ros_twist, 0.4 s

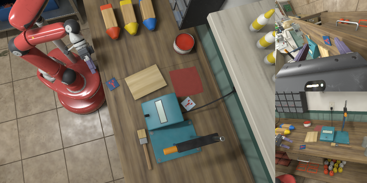R 328 75 952, 68 -45 -57, -45 36 -82, 86. Camera 704 -98 1866, -12 19 -97, 87 50 -1

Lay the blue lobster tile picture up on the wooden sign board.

twist: {linear: {x: 0.085, y: 0.003, z: -0.009}, angular: {x: 1.15, y: -0.12, z: -0.86}}
gripper: {position: 0.086}
